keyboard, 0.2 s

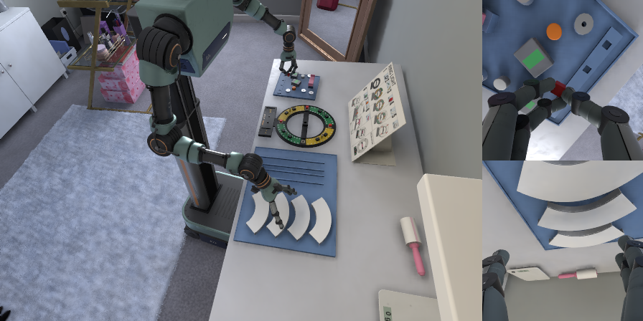R 88 982 572, 51 83 -21, 36 1 93, 126, tips 0 -75 146, 12 74 147, -12 74 147. L 185 1042 1498, 0 100 -1, -97 0 -25, 0, tips 0 7 145, 12 -16 147, -12 -1 144. Base. Camera 1121, -6 77 64, 100 8 0

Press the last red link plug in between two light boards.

R> f1 s2 L> r1 s2 B 13 -37 -1.6
